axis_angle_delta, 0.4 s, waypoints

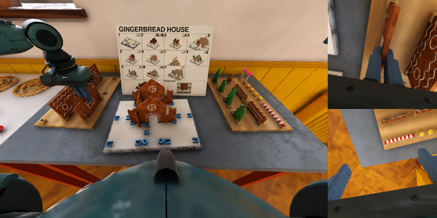R 352 -392 287, -1 1 -100, 100 0 -1, 110. L 428 306 77, 1 0 -100, 4 100 0, 7. Base. Head 1 47. Camera 109 1 358, 69 1 -73, 1 -100 0

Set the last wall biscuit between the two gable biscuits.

right position: 0.0 0.0 0.0; rotation: 0.32 0.21 0.92 0.8
left position: 0.0 -0.1 1.4; rotation: -0.41 0.84 0.34 0.5; gripper: 0.8
base: 0.0 0.0 0.0
head: 0.1 -0.1
